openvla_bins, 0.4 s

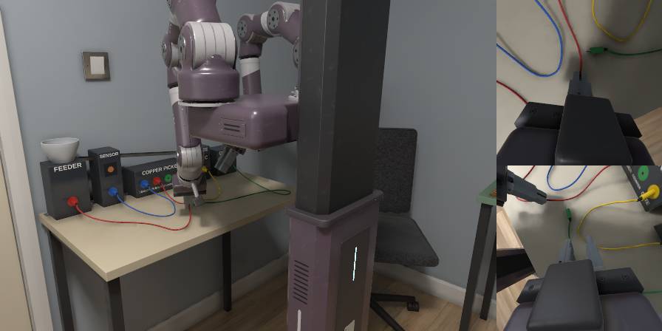R -93 7 1274, -51 86 -3, -45 -23 86, 27. L -186 118 1148, -14 65 75, 97 -7 24, 3. Base. Camera 455, 0 -96 -26

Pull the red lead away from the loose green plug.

128 128 128 128 128 128 72 124 141 127 128 124 127 0 128 128 128
